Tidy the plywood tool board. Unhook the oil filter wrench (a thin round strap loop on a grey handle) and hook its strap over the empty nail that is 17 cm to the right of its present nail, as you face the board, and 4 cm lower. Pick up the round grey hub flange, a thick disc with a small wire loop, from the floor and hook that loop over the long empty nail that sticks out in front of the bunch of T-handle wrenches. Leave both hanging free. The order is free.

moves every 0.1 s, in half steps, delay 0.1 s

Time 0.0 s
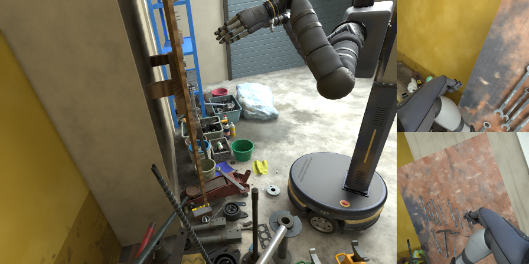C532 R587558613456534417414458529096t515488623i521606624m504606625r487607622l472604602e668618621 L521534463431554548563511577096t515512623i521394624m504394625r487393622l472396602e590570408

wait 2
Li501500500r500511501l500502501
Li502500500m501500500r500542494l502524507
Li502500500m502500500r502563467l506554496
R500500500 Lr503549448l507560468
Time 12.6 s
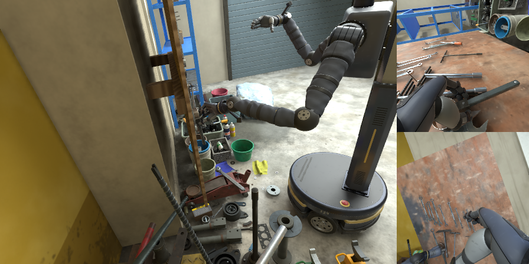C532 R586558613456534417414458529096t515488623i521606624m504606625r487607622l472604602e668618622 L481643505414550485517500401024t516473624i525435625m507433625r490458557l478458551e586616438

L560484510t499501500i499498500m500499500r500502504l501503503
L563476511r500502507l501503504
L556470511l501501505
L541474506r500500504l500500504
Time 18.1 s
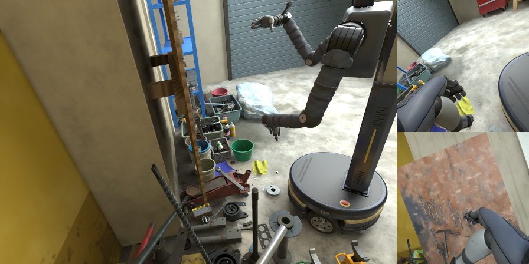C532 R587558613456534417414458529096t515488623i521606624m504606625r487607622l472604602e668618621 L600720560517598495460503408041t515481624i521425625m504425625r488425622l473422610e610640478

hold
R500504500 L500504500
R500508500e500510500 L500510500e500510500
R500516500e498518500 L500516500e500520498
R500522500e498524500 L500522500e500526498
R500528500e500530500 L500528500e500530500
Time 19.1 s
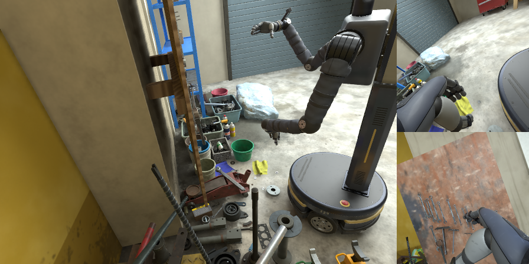C532 R587568614455534417414458529096t515488623i521606624m504606625r487607622l472604602e668627621 L600730560517598495460503408041t515481624i521425625m504425625r488425622l473422610e610650478

R500548500e503546497 L500548502e501542504
R500542500e500542500 L500542500e500542500
R502542500e500542500 L500542500e500542500
R502542500e500542500 L500542500e500542500
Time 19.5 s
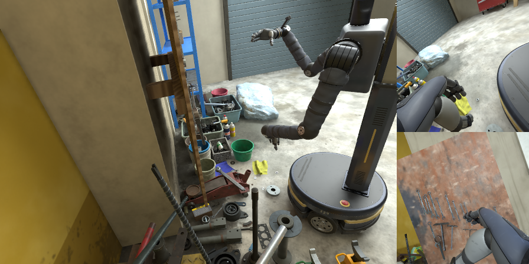C532 R587578614455534417414458529096t515488623i521606624m504606625r487607622l472604602e669637621 L600740560517598495460503408041t515481624i521425625m504425625r488425622l473422610e610659479

R500542500e500542500 L500542500e500542500
R500542500e500542500 L500542500e500542500
R500540498e500542500 L500540500e500542498
R500542500e500542500 L500540500e500542500
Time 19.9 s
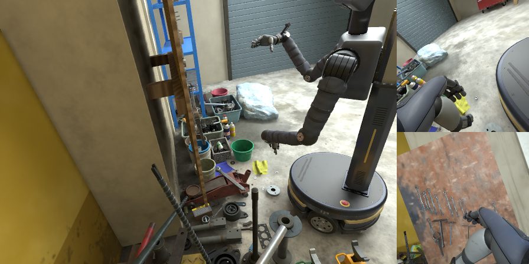C532 R587588614455534417414458529096t515488623i521606624m504606625r487607622l472604602e669646621 L600750560517598495460503408041t515481624i521425625m504425625r488425622l473422610e610668479

R500540500e500540500 L500540500e500542500
R500540500e498540500 L500540500e500542500
R500542500e500542500 L500542500e500542500
R500542500e500542500 L500542500e500542500
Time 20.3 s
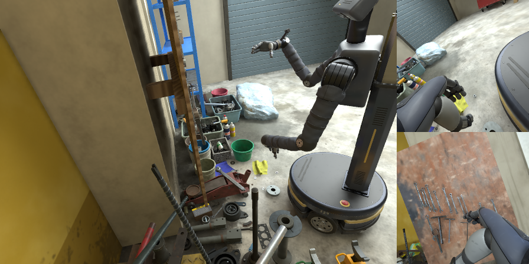C532 R587596614456534417414458529096t515488623i521606624m504606625r487607622l472604602e669655621 L600758560517598495460503408041t515481624i521425625m504425625r488425622l473422610e610677479

R500540500e500542500 L500540500e500542500
R500538500e498540500 L500540500e500542498
R500542500e500542500 L500544500e500542500
R500544500e502544500 L500544500e500542500
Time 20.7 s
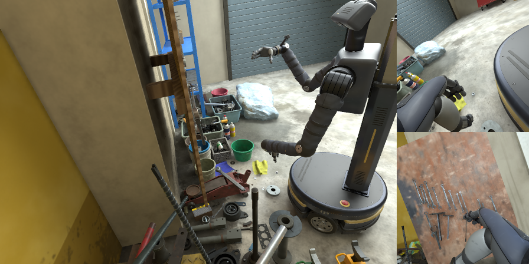C532 R587605614456534417414458529096t515488623i521606624m504606625r487607622l472604602e669664621 L600767560517598495460503408041t515481624i521425625m504425625r488425622l473422610e610686479

R500542500e500542500 L500540500e502542500
R500540500e500540500 L500538500e501542498
R500542500e500542500 L500542500e500542500
R500542500e500542500 L500544500e500542500
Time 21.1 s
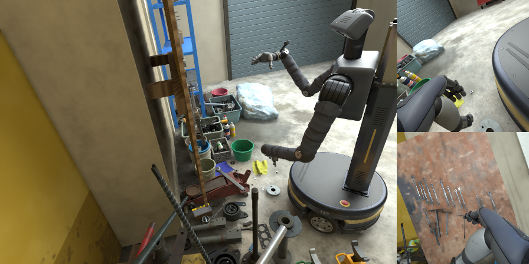C532 R587614614456534417414458529096t515488623i521606624m504606625r487607622l472604602e669673621 L600776560517598495460503408041t515481624i521425625m504425625r488425622l473422610e610695479

R500540500e500542500 L500540500e500542498
R501540498e500542500 L500540500e500542498
R501544498e502544500 L500544500e500542500
R500542500e500542500 L500542500e500542500
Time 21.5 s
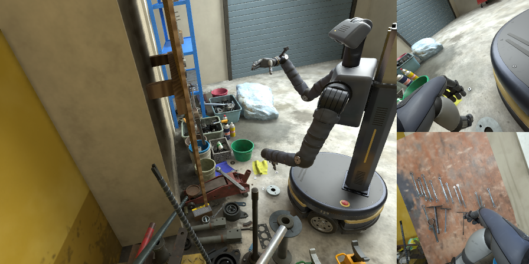C532 R587623613455534417414458529096t515488623i521606624m504606625r487607622l472604602e669682621 L600785560517598495460503408041t515481624i521425625m504425625r488425622l473422610e610704479

R500540500e500540500 L500540500e500542500
R500540500e500540500 L500542500e502542500
R500542500e500542500 L500542500e502542500
R500544500e500542500 L500542500e500542500
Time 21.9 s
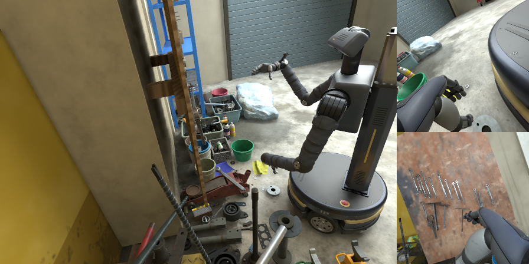C532 R587632613455534417414458529096t515488623i521606624m504606625r487607622l472604602e669691621 L600794560517598495460503408041t515481624i521425625m504425625r488425622l473422610e610713479

R500540500e500542500 L500540500e500542498
R500542500e500542500 L500542500e500542498
R500542500e500542500 L500542500e500542498
R500544500e500542500 L500544500e500542500
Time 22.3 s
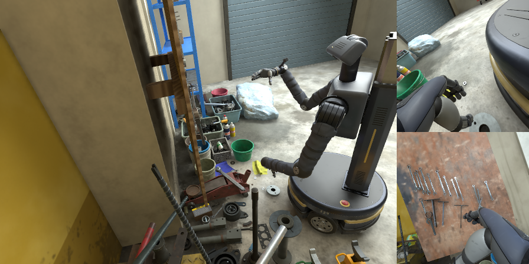C532 R587641613455534417414458529096t515488623i521606624m504606625r487607622l472604602e669700621 L600803560517598495460503408041t515481624i521425625m504425625r488425622l473422610e610722479

R500542500e500542500 L500542500e500542500
R500540500e500542500 L500540500e501542498
R500536500e499540502 L500536500e501542496
R500530500e495536503 L500532500e500542494
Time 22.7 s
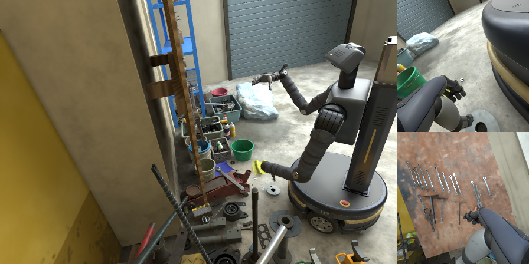C532 R587650614455534417414458529096t515488623i521606624m504606625r487607622l472604602e669709621 L600812560517598495460503408041t515481624i521425625m504425625r488425622l473422610e610731479

R500524500e495530503 L500526500e500534494
R500518500e499520502 L500518500e499522496
R500512500e502512500 L500510500e500510500
hold
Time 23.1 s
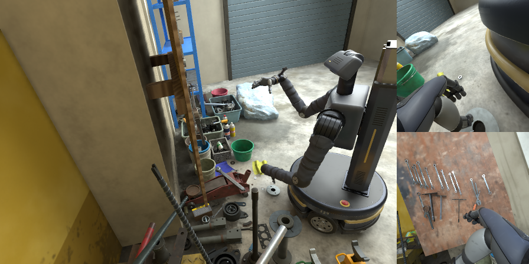C532 R587656614456534417414458529096t515488623i521606624m504606625r487607622l472604602e668716622 L600818560517598495460503408041t515481624i521425625m504425625r488425622l473422610e610738478

hold
L500504498
L498518499
L496532499
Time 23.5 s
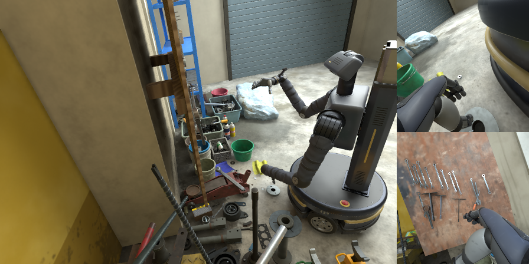C532 R587656614455534417414458529096t515488623i521606624m504606625r487607622l472604602e668716622 L600819560517598495460503408041t515481624i521425625m504425625r488425622l473422610e610738478

L496548499
L494556500
L496552499
L498542499500498502500
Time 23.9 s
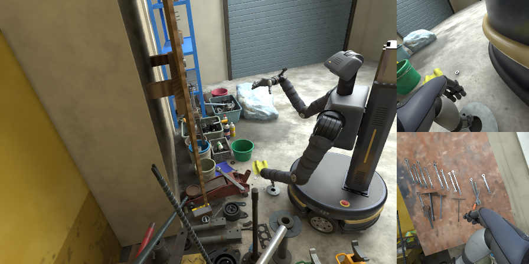C532 R587656614456534417414458529096t515488623i521606624m504606625r487607622l472604602e668716622 L599828560518598495460503408041t515481624i521425625m504425625r488425622l473422610e609738484

L500534498
L498528500
L500526502
L500522500
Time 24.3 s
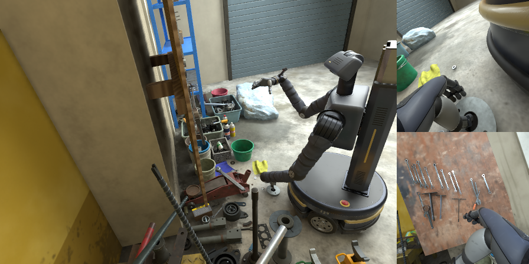C532 R587656614456534417414458529096t515488623i521606624m504606625r487607622l472604602e668716622 L598836560517598496461503408041t515481624i521425625m504425625r488425622l473422610e609737492

L500512500
L500504500
hold
hold
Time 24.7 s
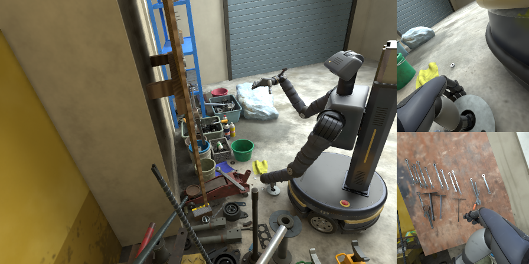C532 R587656614456534417414458529096t515488623i521606624m504606625r487607622l472604602e668716622 L598839560517598496461503408041t515481624i521425625m504425625r488425622l473422610e608736496

Lt500495500i500505500m500504500r499506500l500503500
hold
Lt500495500i500505500m500505500r500506500l500503500
Lt500501500i500505500m500505500r500506500l500503500
Li500505500m500505500r500506500l500504500
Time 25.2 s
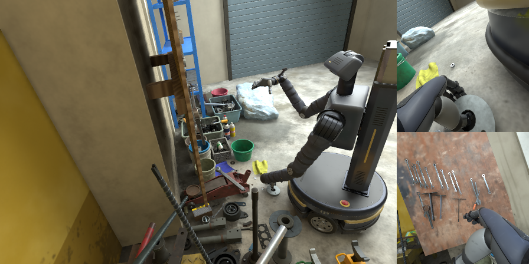C532 R587656614456534417414458529096t515488623i521606624m504606625r487607622l472604602e668716621 L598839560517598496461503408034t515478625i521430625m504428625r487431622l472425610e608736496

Li500505500m500505500r500506500l500504500
Li501500500m500505500r500506500l500504500
Li500499500m500505500r500506500l500505500
Lm500505500r500506500l500505500
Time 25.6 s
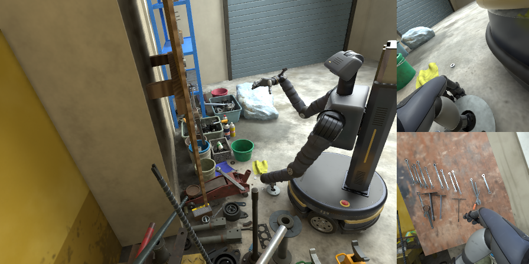C532 R587656614456534417414458529096t515488623i521606624m504606625r487607622l472604602e668716621 L599839560517598496461503408031t515480624i521434626m504433626r487438622l472430610e608736496

Lm500506500r500506500l500506500
Lm500506500r500506499l500506500
Lm500507499r500501499l500506500
Lm500508499l500506500
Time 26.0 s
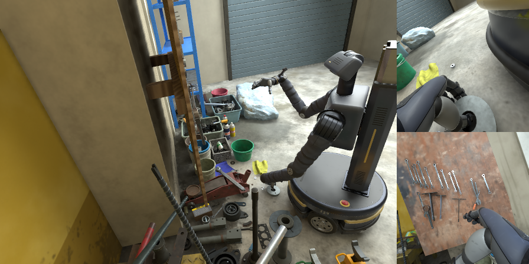C532 R587656614456534417414458529096t515488623i521606624m504606625r487607622l472604602e668716621 L599838560517598496461503408031t515480625i521433626m504436627r487444623l472437610e608736496

Lt500496500i500501500m500502499r501497499l500501500
Lt501482496i500508498m500505497
Lt503469491i500515495m500509495r500499500
Lt504462486i499518493m500514494r500504499
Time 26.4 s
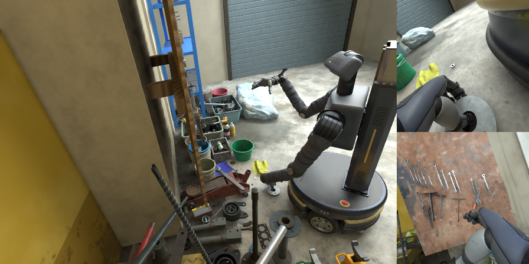C532 R587656614456534417414458529096t515488623i521606624m504606625r487607622l472604602e668716621 L598838560517598496461503408028t515478624i521435625m504436626r488442621l472441610e608736496

hold
L500498498i499519493m501515494l500501500
L498488500498502500500r501504498
L496474501
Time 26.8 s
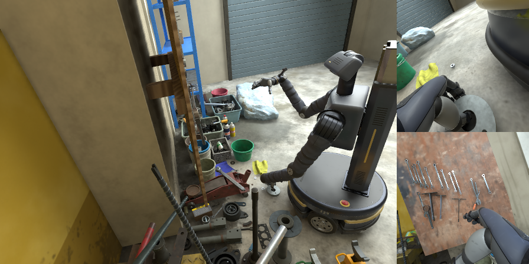C532 R587656614456534417414458529096t515488623i521606624m504606625r487607622l472604602e668716621 L598838560517598496461503408024t514475624i521436625m503437626r487443621l472440610e608736495

L489458507
L488454509
L488456509t503463485i499517494m500513495r500501500
L493470504
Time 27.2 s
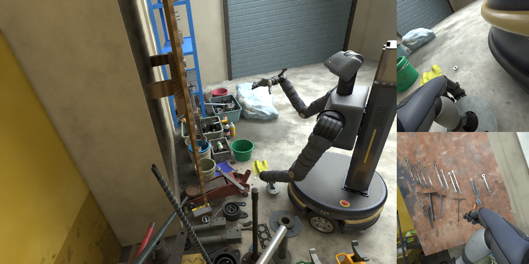C532 R586656614456534417414458529096t515488623i521606624m504606625r487607622l472604602e668716622 L597832561517598495460503408025t515477624i521437625m504438626r488444620l472441610e608737489

L495484503
hold
Lr500503499
hold
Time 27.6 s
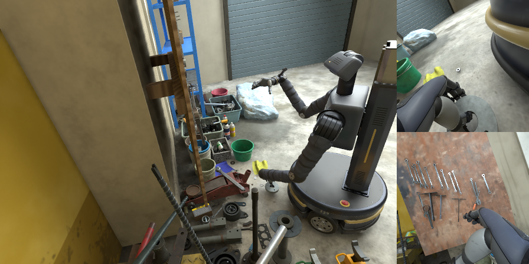C532 R586656614456534417414458529096t515488623i521606624m504606625r487607622l472604602e668716622 L596829561517598495460503408024t515476624i521437625m503438626r488444621l472441610e608737487

hold
hold
L496496501
hold
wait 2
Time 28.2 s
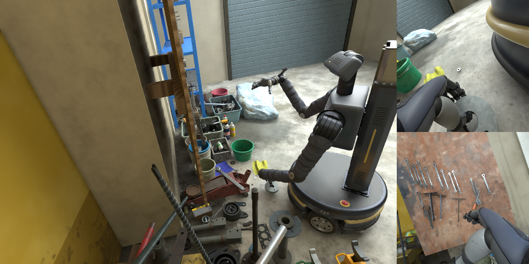C532 R586656614456534417414458529096t515488623i521606624m504606625r487607622l472604602e668716622 L595829561517598496460503408024t515476624i521437625m503438626r487444621l472441610e607737487

L500478502t503464486
L499456502499500502500
L496428501499500504500t502465487i499516494
L498408500499498504500
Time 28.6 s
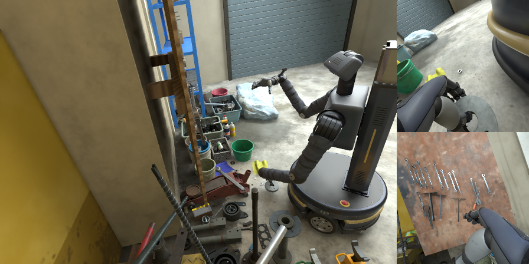C532 R586656614456534417414458529096t515488623i521606624m504606625r487607622l472604602e668716621 L595825562516599496460503408024t515477624i521437625m503438626r487445621l472441610e608738484

L498392500499498504500
L497384503499498504500
L493380504499498504500t502466488i500515495
L492382502500498506500
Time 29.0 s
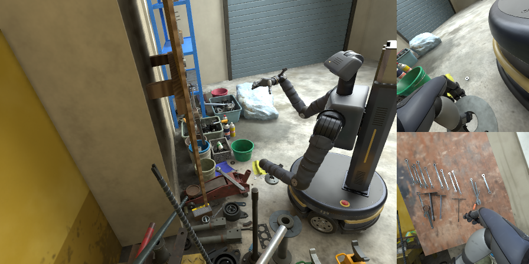C532 R586656614456534417414458529096t515488623i521606624m504606625r487607622l472604602e668716621 L595804561513599496461502408024t515477624i521437625m503438626r487445621l472441610e607737472

L486384501500498510500i499515495
L478384503499498513500m502512496
L469386501500496516500
L463390501501494520500
